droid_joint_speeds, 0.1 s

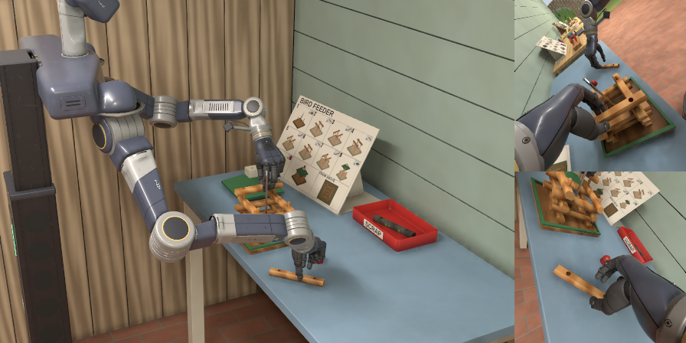R joints 73 54 -82 66 93 -59 -65, 516 -362 38, 7 7 -100, 71 70 10, 37, tips 15 20 125, 24 72 125, 6 73 126, -10 40 66, -22 39 59. L joints 12 64 -63 54 88 -73 -57, 555 -29 137, -4 -7 -100, -3 100 -7, 17, tips 15 -28 125, 23 -59 126, 6 -60 125, -10 -42 56, -22 -42 51. Torso joints 601. Base. Camera -254 -1771 1021, 38 84 -40, 91 -41 1

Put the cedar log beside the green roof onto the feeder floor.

[0.00, 0.01, 0.00, 0.00, 0.00, 0.00, 0.00, 0.62, 0.000, 0.000, 0.000, 0.000, 0.000, 0.000, 0.000, 0.000, 0.000, 0.000, 0.000, 0.000, 0.000, 0.000, 0.000, -0.03, -0.01, -0.03, -0.07, 0.02, 0.05, -0.05, 0.98, 0.000, 0.000, 0.000, 0.000, 0.000, 0.000, 0.000, 0.000, 0.000, 0.000, 0.000, 0.000, 0.000, 0.000, 0.000, -0.003, 0.000, 0.000, 0.00]
